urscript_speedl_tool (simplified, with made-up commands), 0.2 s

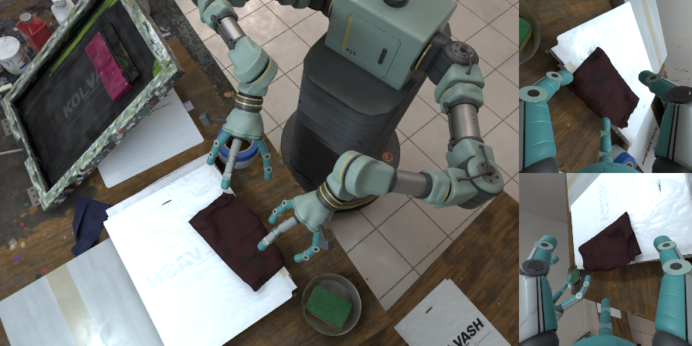R -56 847 377, -20 67 -72, 19 75 64, 142, tips 0 -82 147, 71 41 147, -71 41 147. L 45 886 229, -62 68 -38, -58 -73 -37, 105, tips 0 61 147, 53 -30 147, -52 -30 147. Camera 1029, 0 91 40, 100 0 0

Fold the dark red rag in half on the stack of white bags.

right: speedl(in_tool([0.000, 0.000, 0.000, 0.00, 0.00, 0.00]), a=5)
right: rq_move(0)
right: set_thumb([0.000, 0.000, 0.000])
right: set_index([0.000, 0.000, 0.000])
right: set_middle([0.000, 0.000, 0.000])
left: speedl(in_tool([-0.063, 0.002, 0.076, -0.05, 0.03, -0.03]), a=5)
left: rq_move(88)
left: set_thumb([0.000, -0.018, 0.003])
left: set_index([-0.020, 0.010, 0.001])
left: set_middle([0.019, 0.012, 0.001])
